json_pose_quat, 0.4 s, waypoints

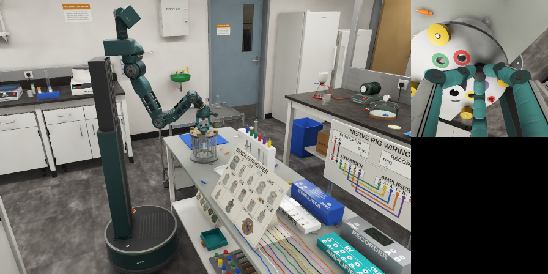R 471 -95 211, 0 -1 -100, -93 -37 0, 12, tips 0 -14 151, 13 7 152, -12 7 151. Base. Camera 252 -1790 875, 12 92 -38, 99 -14 -2
{"arm": {"position": [0.471, -0.095, 0.211], "rotation": [0.001, 0.827, -0.563, 0.003], "gripper": 0.012, "thumb": [0.000, -0.014, 0.151], "index": [0.013, 0.007, 0.152], "middle": [-0.012, 0.007, 0.151]}, "base": [0.000, 0.000, 0.000]}

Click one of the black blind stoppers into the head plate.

{"arm": {"position": [0.471, -0.095, 0.193], "rotation": [0.001, 0.827, -0.563, 0.004], "gripper": 0.018, "thumb": [0.000, 0.011, 0.136], "index": [-0.020, -0.013, 0.124], "middle": [0.019, -0.010, 0.127]}}
